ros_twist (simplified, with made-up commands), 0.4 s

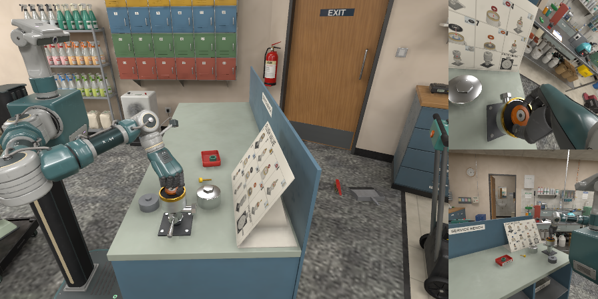R 525 -239 162, -10 11 -99, 76 -63 -15, 25, tips 15 20 125, 15 74 125, 6 45 63, -10 42 56, -22 42 51. Base. Camera 699 -909 648, 0 89 -46, 100 0 -1

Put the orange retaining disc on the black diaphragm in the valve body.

twist: {linear: {x: 0.000, y: 0.000, z: -0.007}, angular: {x: -0.19, y: -0.26, z: 0.00}}
gripper: {position: 0.009}
thumb: {thumb_x: 0.000, thumb_y: 0.000, thumb_z: 0.000}
index: {index_x: 0.000, index_y: 0.000, index_z: 0.000}
middle: {middle_x: 0.000, middle_y: 0.000, middle_z: 0.000}
ring: {ring_x: 0.000, ring_y: 0.000, ring_z: 0.000}
little: {little_x: 0.000, little_y: 0.000, little_z: 0.000}
cmd_vel: {linear: {x: 0.000, y: 0.000}, angular: {z: 0.000}}
